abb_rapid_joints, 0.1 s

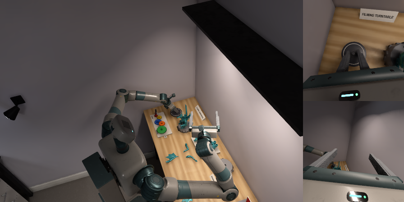R joints 61 28 -5 141 -115 89 25, 541 -119 594, 69 71 -10, 72 -69 6, 128. L joints 71 55 -91 86 -118 50 39, 741 422 47, 47 -2 -88, -4 -100 0, 29. Torso joints 775. Base. Camera -131 -753 1611, 34 63 -69, 81 -57 -12
T_ROB_R: MoveAbsJ [61.2,27.7,-5.4,140.8,-114.8,88.8,25.1], vmax, fine, tool0;
T_ROB_R: g_MoveTo 128.0;
T_ROB_L: MoveAbsJ [71.1,55.0,-90.9,86.0,-118.5,49.6,39.5], vmax, fine, tool0;
T_ROB_L: g_MoveTo 29.0;
Set_torso [775.3];
Set_base [0.0,0.0,0.0];

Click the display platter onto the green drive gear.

T_ROB_R: MoveAbsJ [61.2,27.7,-5.4,140.9,-114.8,88.8,25.2], vmax, fine, tool0;
T_ROB_L: MoveAbsJ [70.3,54.0,-90.8,84.2,-118.7,48.6,39.1], vmax, fine, tool0;
Set_base [0.3,0.1,0.0];
